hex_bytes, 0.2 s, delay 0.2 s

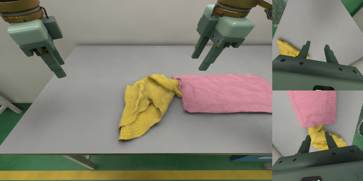R 189 184 286, -4 100 7, 6 8 -100, 46. L -211 183 253, -1 100 7, -45 -7 89, 47. Base. Head 0 48. Camera 488, 0 74 67, 100 0 0

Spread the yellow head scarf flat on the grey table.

8548068607ED7A582294E79370C82681580A6F2930800800800800800
